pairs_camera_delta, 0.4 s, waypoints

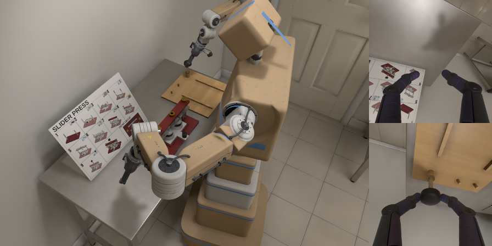R 22 -341 1735, -40 49 77, -31 72 -62, 37, tips 0 -27 146, 0 26 146. L -234 196 1193, -42 54 73, -16 75 -64, 46, tips 0 32 146, 0 -31 147. Base. Camera 1200, 0 -65 -76

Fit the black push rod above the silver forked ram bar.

R: position x=-10 y=-17 z=-51 rotation rx=-0.1 ry=-2.5 rz=-3.9 grip=-14 thumb thumb_x=+0 thumb_y=+18 thumb_z=-6 index index_x=+0 index_y=-26 index_z=-9 | L: position x=+1 y=+0 z=+0 grip=+1 thumb thumb_x=+0 thumb_y=+0 thumb_z=+0 index index_x=+0 index_y=+0 index_z=+0 | base forward=+0 left=-1 turn_left=+0.0
